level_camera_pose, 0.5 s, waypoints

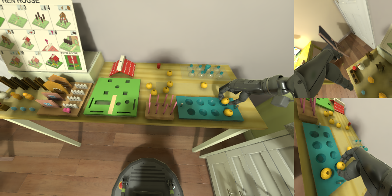R 366 402 273, 0 100 0, -62 0 78, 26, tips 15 27 124, 24 68 125, 7 68 125, -10 41 61, -21 40 56. L -713 286 274, 0 100 0, 99 0 -11, 96, tips 15 12 123, 21 -106 124, 4 -106 125, -13 -107 122, -28 -104 102. Base. Camera 1244, 0 82 58, 100 0 0
R591601318500600500438500578026t500500500i500500500m500500500r500500500l500500500 L322571319500600500599500489096t500500500i500500500m500500500r500500500l500500500 B500500500

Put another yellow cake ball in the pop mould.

R592604318500600500438500578029t500498500i500501500m500502500l501499501
